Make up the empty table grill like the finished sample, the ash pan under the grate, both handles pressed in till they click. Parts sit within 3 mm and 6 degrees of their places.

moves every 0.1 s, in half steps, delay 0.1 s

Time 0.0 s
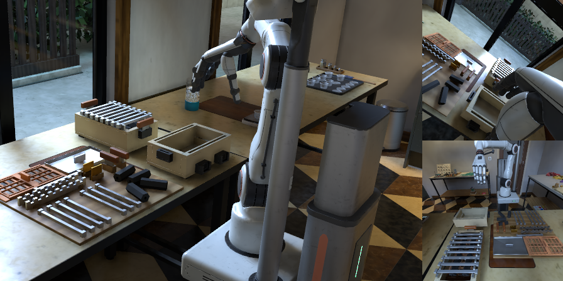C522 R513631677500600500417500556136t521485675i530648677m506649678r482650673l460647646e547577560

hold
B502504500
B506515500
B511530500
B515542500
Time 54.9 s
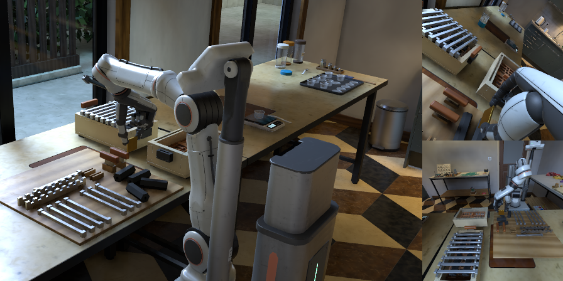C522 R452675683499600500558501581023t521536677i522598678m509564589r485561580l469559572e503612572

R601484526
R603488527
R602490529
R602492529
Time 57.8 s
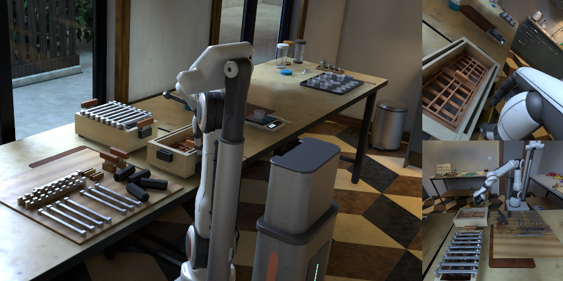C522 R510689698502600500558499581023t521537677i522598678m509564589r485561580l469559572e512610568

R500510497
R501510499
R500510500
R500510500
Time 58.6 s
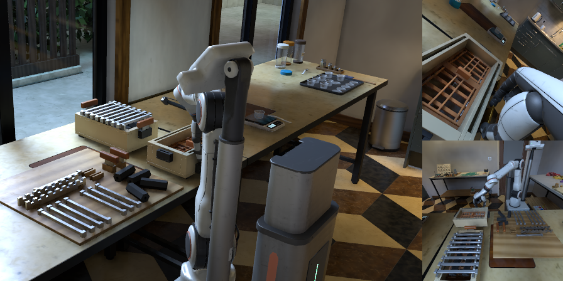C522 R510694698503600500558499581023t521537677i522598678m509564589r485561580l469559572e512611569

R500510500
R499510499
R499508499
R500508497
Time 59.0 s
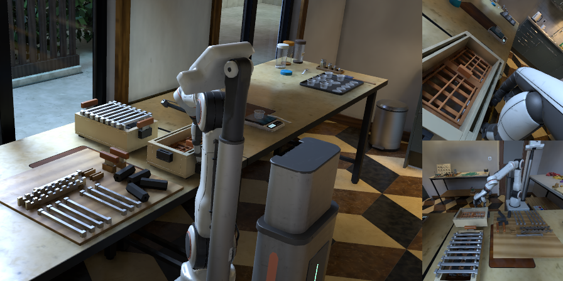C522 R510697698503600500558499581023t521537677i522598678m509564589r485561580l469559572e512611570

R501506499
hold
hold
hold
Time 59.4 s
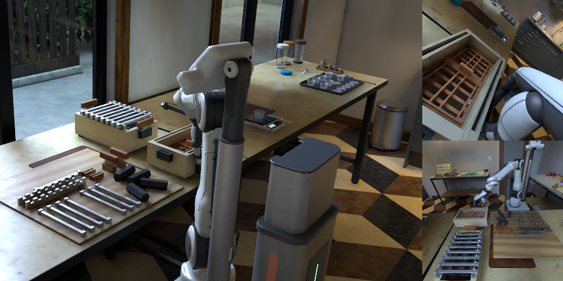C522 R510698698503600500558499581023t521537677i522598678m509564589r485561580l469559572e512611570

R500500500t501507499i501493499
Rt500501500i500499500
Rt500499500i500501500
R500498497t500498500i500501500
R500496497t500498500i500502500
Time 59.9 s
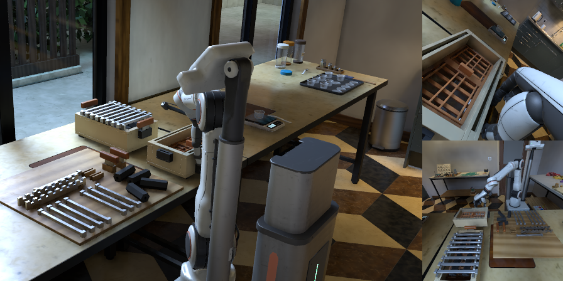C522 R510698698503600500558499581026t521535677i522600678m509564589r485561580l469559572e512611570

R499490499t500497500i500502500
R500470500t500491500i500509500m500498506r500497504l501497503
R500448500t500486500i500513500m500497510r501496505l501497505
R499430499t500483500i500517500m500497511r500498509l501497508
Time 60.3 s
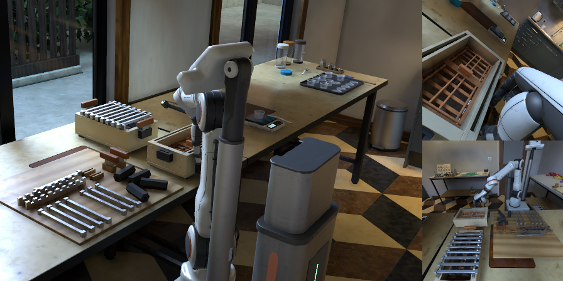C522 R510694698503600500558498581034t521529677i522606678m509563592r485559582l469558574e512611569

R494426497t500482500i500517500m500500509r500499506l501499506
R477440490m500501506l501499504
R455458480i500505500r500500503l501500502
R431474469m499500502r500500503l501500503
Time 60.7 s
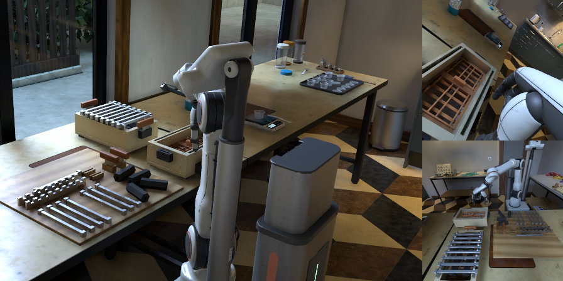C522 R506680697503600500558498581063t521509677i522625678m509562604r486557589l470555581e512610566

R412484459501500501500r500500503
R401496454m500500501r500500503l500500502
R399504456
R398514457
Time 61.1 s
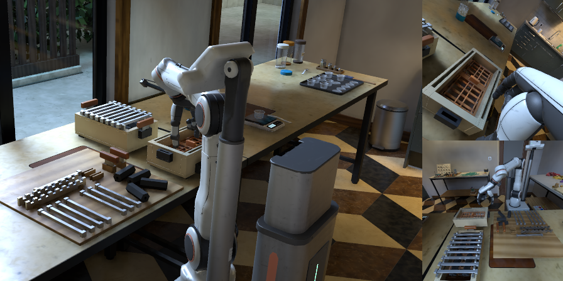C522 R487677689503600502559497581064t521508677i522626678m509562605r486557593l470555584e511610564

R399522456499500504500
R402530455
R408540458
R421554465499498501500
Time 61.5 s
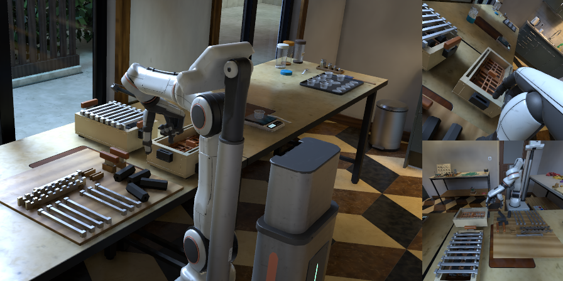C522 R465682680502600502559497581064t521508677i522625678m509562605r486557594l469555584e508610566

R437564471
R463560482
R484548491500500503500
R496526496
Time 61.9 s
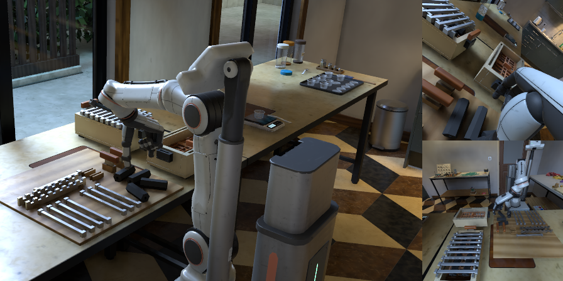C522 R453695675502600502558497581064t521508677i522625678m509562605r486557594l469555584e505611568

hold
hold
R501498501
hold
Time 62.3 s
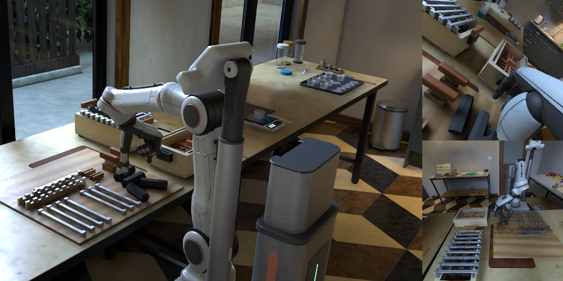C522 R453697674501600502558498581064t521508677i522625678m509562605r486557594l469555584e505611568

hold
R492498488
R481494471
R476496464
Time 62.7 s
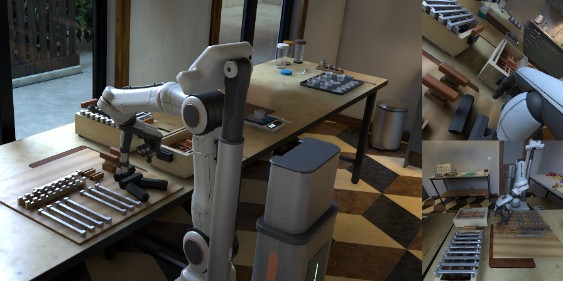C522 R452697673501600502558498581064t521508677i522625678m509562605r486557594l469555584e505611568

R478502465
R486504476
R495500490
hold
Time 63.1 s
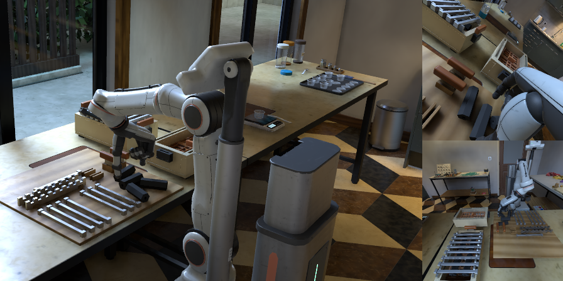C522 R447697667501600503558497581064t521508677i522625678m509562605r486557594l469555584e505611566

hold
R503516500
R501534499
R500538500499498499500
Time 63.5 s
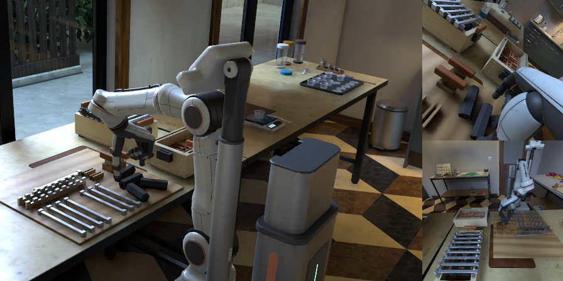C522 R448699667501600502558498581064t521508677i522625678m509562605r486557594l469555584e504611567

R500530500
R503518500
hold
hold
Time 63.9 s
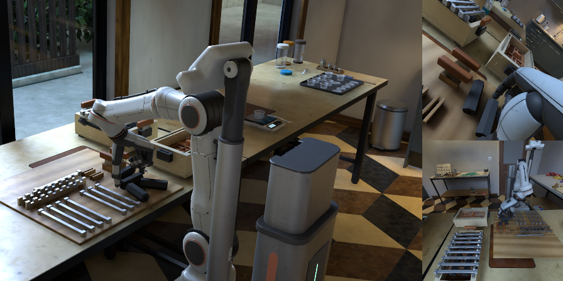C522 R448705667502600501558498582064t521508677i522625678m509562605r486557594l469555584e503611568

hold
R500498500t500501500i500498500
Rt500507500i500493500
Rt500511500i499489500
Rt500510500i500489500
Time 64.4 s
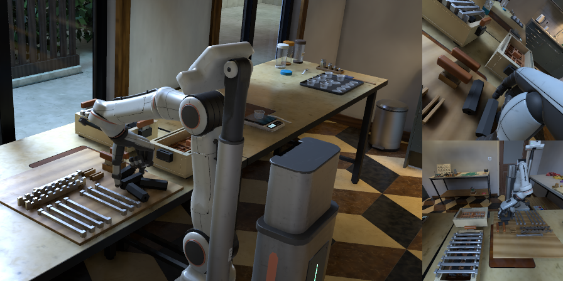C522 R447705667501600501558498582058t521512677i522621678m509562605r486557594l469555584e503611568

Rt500499500i500500499
Rt500504500i501495500m500500498r500500498l501500499
Rt501511500i501490500m500499495r500500496l501501496
Rt501515499i501486500r500500496
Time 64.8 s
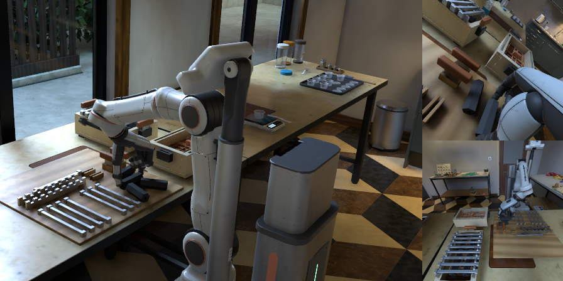C522 R447705667501600501558498582056t521513677i521619678m509562604r486557593l470555584e503611568

Rm500500495r500500496l501501496
Rt501516499i501484499m500500495r500500496l501501496
Rr500501496
Rt500515499m500500496r500501496l500501497
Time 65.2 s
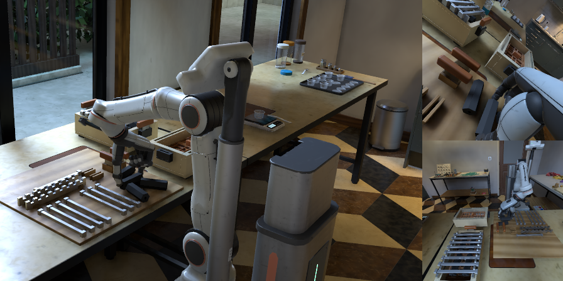C522 R447705667501600501558498582054t521515677i521618678m509561597r486557587l470557578e503611568

Rm500500496r500501496l500501497
R501494499
R501474499m500501496r500501496l500501497
R500452500
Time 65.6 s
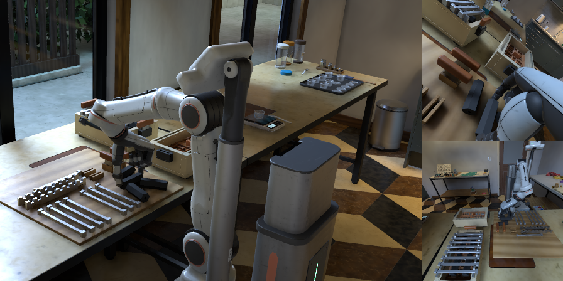C522 R448704667501600501558498582054t521515677i521618678m509561593r486558583l470558575e504611568

R503438503
R506434508m500502498r499502498l500501499
R517432526
R530434547
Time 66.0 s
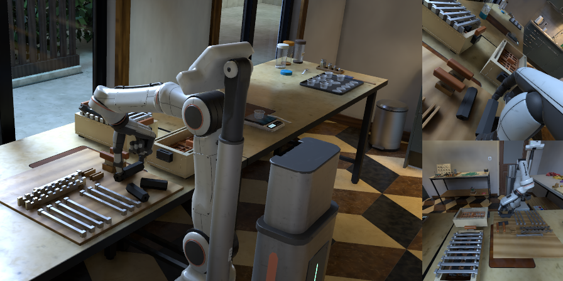C522 R448691668501600502558498582055t521515677i521618678m509564590r486560580l469559573e506611566

R545446569
R551456580
R556464587
R557472588
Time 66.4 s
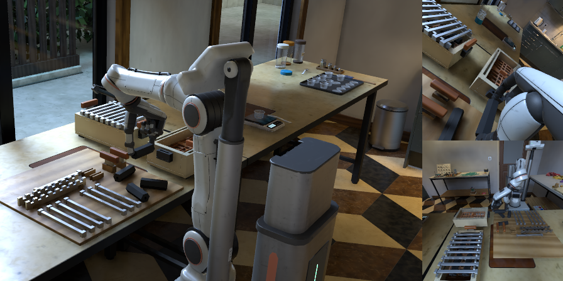C522 R458680683501600501558499582055t521515677i521618678m509564589r486560579l469560572e504611572

R558478590
R557482588
R557486591
R557490591
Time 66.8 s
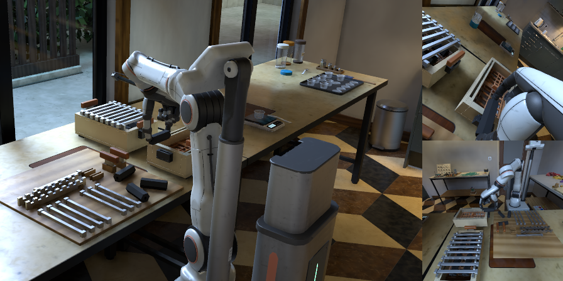C522 R471675703501600500558499582055t521515677i521618678m509564589r486560579l469560572e502614582

R559492593
R558496590
R558500590
R556502590
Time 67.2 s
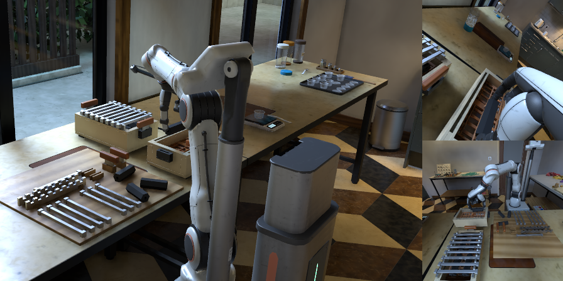C522 R484674723501600500558499582055t521515677i521618678m509564589r486560579l469560572e501620597

R554508586
R548514577
R535522557
R522530535
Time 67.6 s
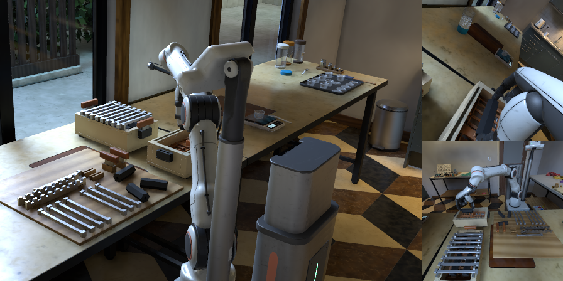C522 R495676740501600500558499582055t521515677i521618678m509564589r486560579l469560572e502628611

R510536515
R500538503
R497524497
hold
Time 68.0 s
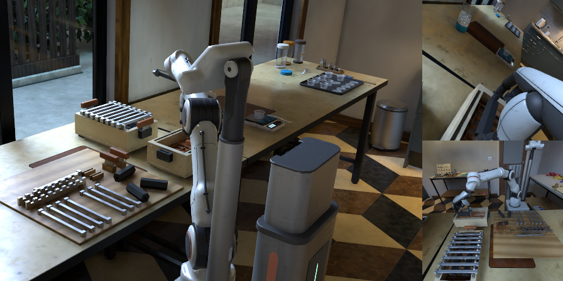C522 R497685744501600501558499582055t521515677i521618678m509564589r486560579l469560572e502629612

R500496497501500499500
hold
hold
R501498499499502499500
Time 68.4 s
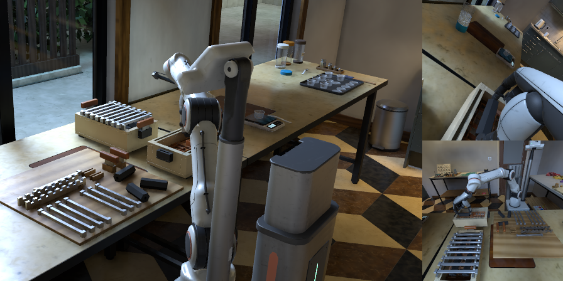C522 R497685744502600501558498582055t521515677i521618678m509564589r486560579l469560572e502629612

R500502500496502499500
R500514500
R500524497499500499500
R501528496
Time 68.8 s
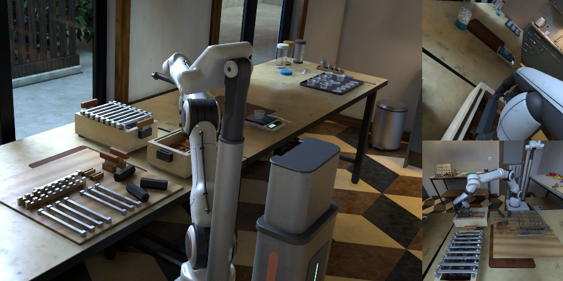C522 R497687744503600499558499581055t521515677i521618678m509564589r486560579l469560572e502630614

R500522497
R500514497
R500510497
hold
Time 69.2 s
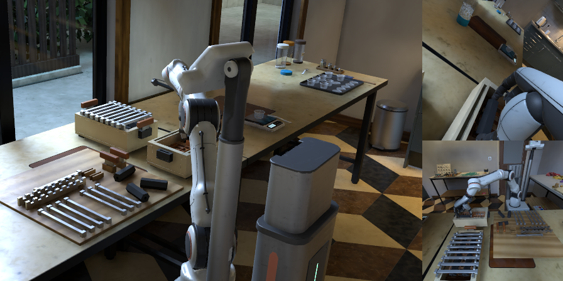C522 R497692744503600499558499581055t521515677i521618678m509564589r486560579l469560572e502630613

hold
hold
R501500499t501511499i501488499
Rt500504500i500496500
Rt500499500i500501500
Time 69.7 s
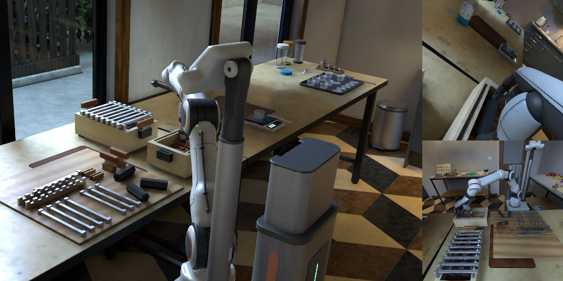C522 R497693744503600499558499581056t521513677i521618678m509564589r486560579l469560572e502630613

R500498497i500502500
R500496497t500499500i500502500
Rt500498500i500503500
R500492497i500503500
R498486496
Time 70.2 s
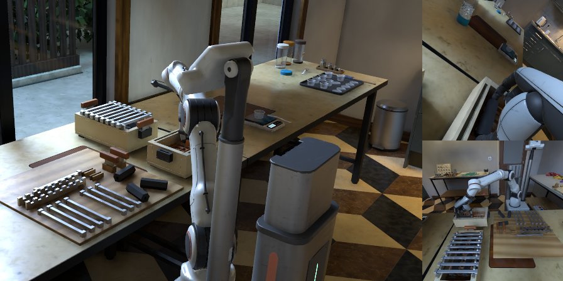C522 R497693744503600499558499581060t521511677i521621678m509564589r486560579l469560572e502630613

R500466497i500503500
R500448497i500501500m500499505r500499502l501498503
R498442490500502500500m500498510r500499505l500498504
R494446480500506500500i500499500m500497511r501496507l500497508
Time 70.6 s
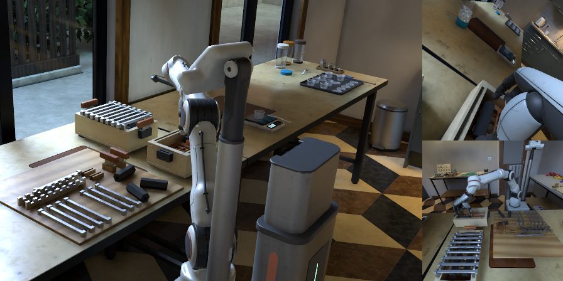C522 R497685743503600499559499581062t521510677i521623678m509563592r486560581l469559574e502630613

R487458458500514500500m500499509r500498508l500499505
R479470434500524503500m500500506r500500506l501500504
R471480416500532503500m500501504r500501505l501500502
R465486405499536501500r500500503l501500502
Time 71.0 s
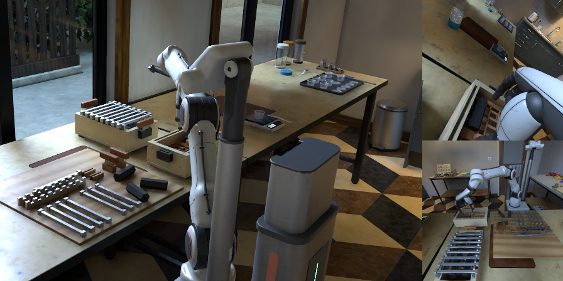C522 R493677733501600500569499572060t521510677i521623678m509562604r486558590l469557580e500625605

R465494399497538500500r500500503l500500502
R467498401496538502500m500500501r500499502l500500502
R467504401496536502500
R467508401496536502500r500500501l501499501
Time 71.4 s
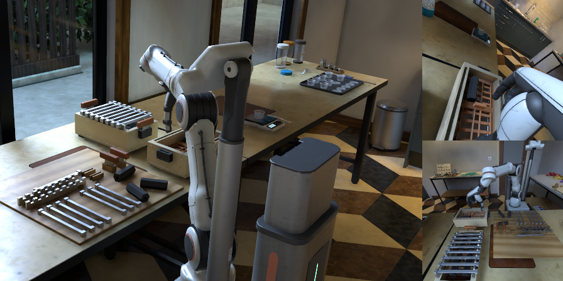C522 R485676713499600500586501550061t521510677i521623678m509562605r486557593l469557583e498619594

R467510401496538502500l501499501
R468512402496538502500
R467518401497538503500
R467524401497536503500
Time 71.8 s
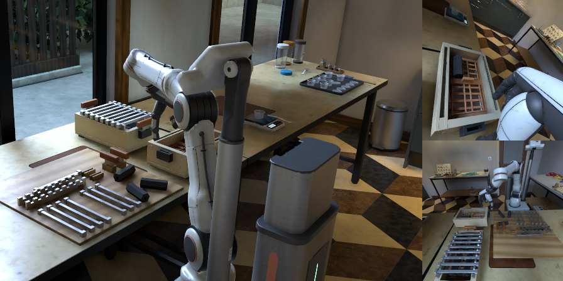C522 R478679692497600501597502524061t521510677i521623678m509562606r486557594l470556584e498616586

R468532402496536502500
R468540405494536503500
R472552419494532503500
R479560434496524502500
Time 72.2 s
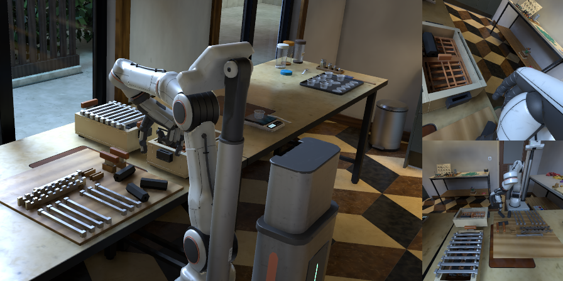C522 R470686671495600502600505498061t521510677i521623678m509562606r486557594l470556584e498614581

R489558459496514502500
R495546482496506502500
R500526494
hold
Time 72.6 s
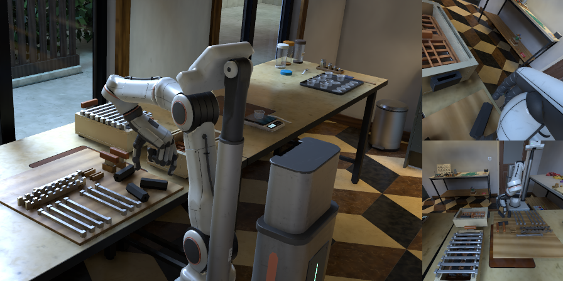C522 R467697664495600501599505489061t521510677i521623678m509562606r486557594l470556584e497614580

hold
hold
R503516500t500497500i500502500
R504534501
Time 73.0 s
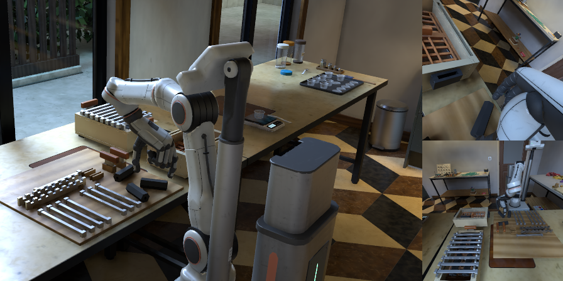C522 R467698664495600501599505489061t521510677i521623678m509562606r486557594l470556584e497614581

R504538501i500502500
R503530500
R501516499
hold
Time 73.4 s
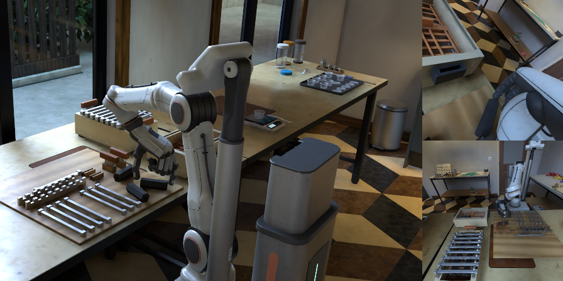C522 R468706665495600500599505489064t521508677i521625678m509562606r486557594l470556584e497615582

R500498500
hold
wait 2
Rt500505500i500495500
Rt500510500i500489500
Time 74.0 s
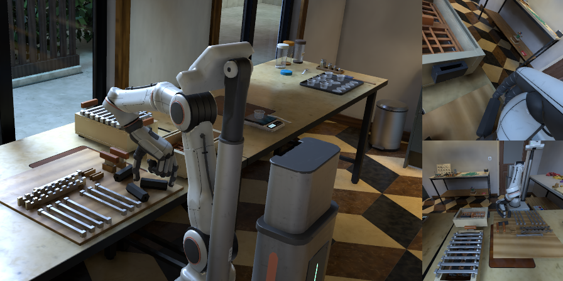C522 R468706665495600501599505489063t521508677i521624678m509562606r486557594l470556584e497615582

Rt500511500i500488500
Rt500503500i501500500
Rt501504500i501496500m500500499r500500499l500500499
Rt501510500i501490500m500499495r500500496l500500496
Rt501514499i501484499l501501496
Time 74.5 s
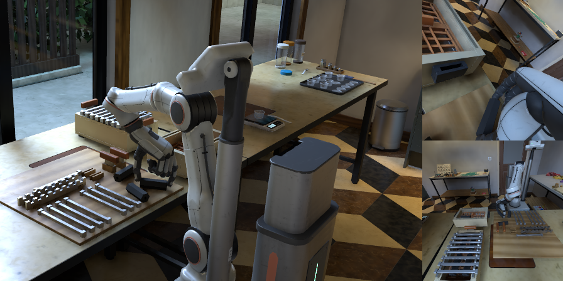C522 R468706665495600501599505489056t521513677i522619678m509562604r486557593l470556583e496615582

Rm500500495r500500496l501501496
Rt501516499i501484499m500500495r500500496l501501497
Rr500500496l501501497
Rm500500496r500501496l500501497
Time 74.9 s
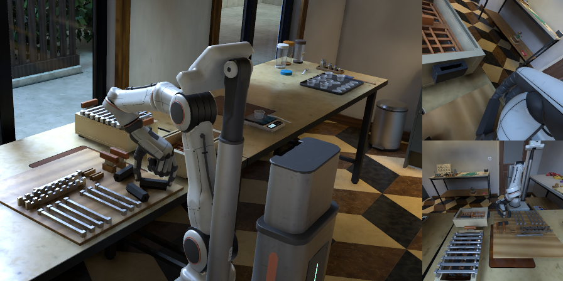C522 R468706665495600501599505489054t521514677i522618678m509561597r486557587l470557578e496615582

Rm500500496r499501496l500501497
hold
R501486499m500500496r499501496l500501497
R501462499
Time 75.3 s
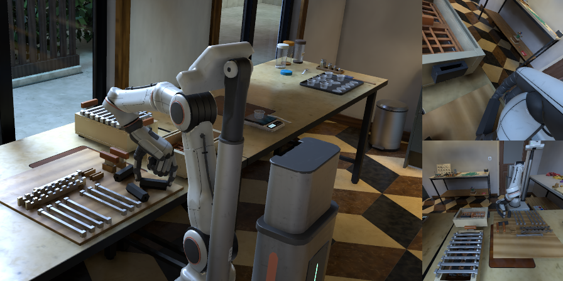C522 R468705665495600501599505489055t521514677i522618678m509562593r486558583l469559575e497615582

R502438507500496500500m500501497r500501497l500501498
R506420520500490500500
R508416535500482500500m500502498r500502498l500500499
R512422552500472500500
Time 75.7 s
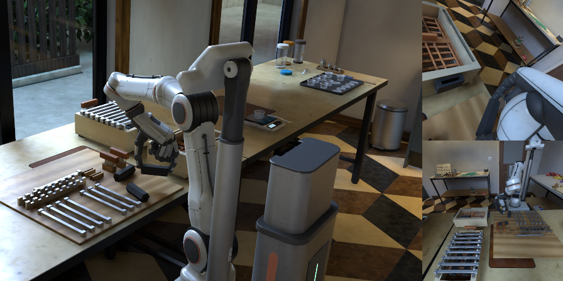C522 R469689669494600500600506497055t521514677i522618678m509563590r486559580l469559573e498614581

R514440562500466500500
R517452567501464499500
R514464567501464499500
R514472567503464500500
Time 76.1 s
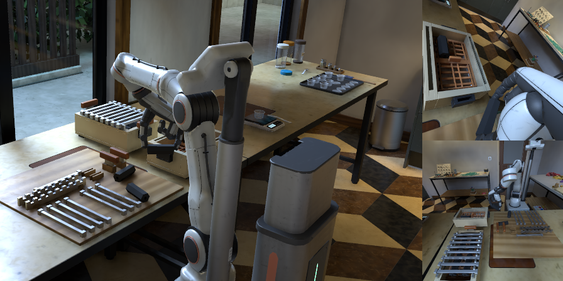C522 R472678683495600498597505523056t521514677i522618678m509564589r486560579l469559572e498615584

R515480566503464500500
R515484566503462500500
R512490566501462501500
R514494567501464501500
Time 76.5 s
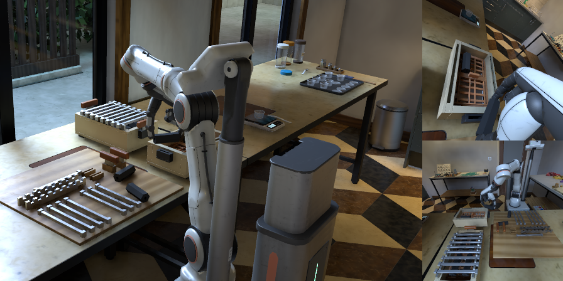C522 R475675697496600496587505549056t521514677i522618678m509564589r486560579l469559572e498616588

R515496566504464501500
R515498566504464501500
R514506565504464501500
R512512563504466501500
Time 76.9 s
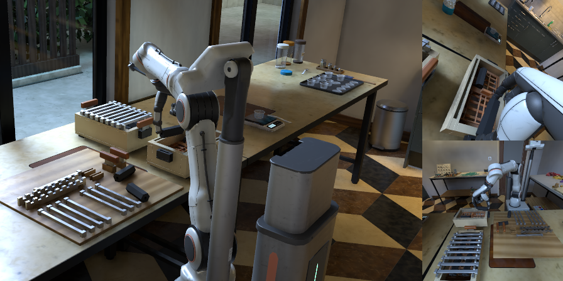C522 R479675712498600495571505570056t521514677i522618678m509564589r486560579l469559572e499618593

R512520552504472501500
R508530538504480501500
R505538521503488503500
R502542507
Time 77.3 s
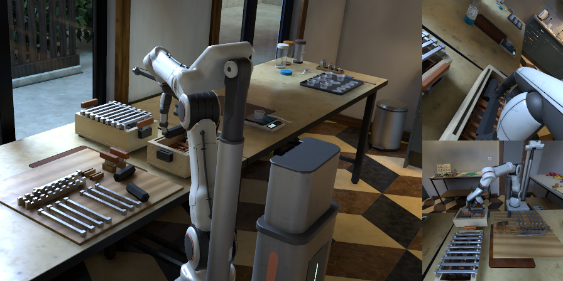C522 R481681721498600495558506581056t521514677i522618678m509564589r486560579l469559572e500620597

R500534500
R500516497503500500500
hold
hold
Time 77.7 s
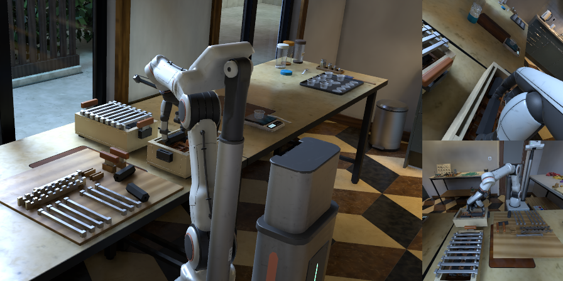C522 R481686721498600496558505581056t521514677i522618678m509564589r486560579l469559572e501619596

hold
R500498500499500499500
R500502500494502497500
R501514499
R501526499
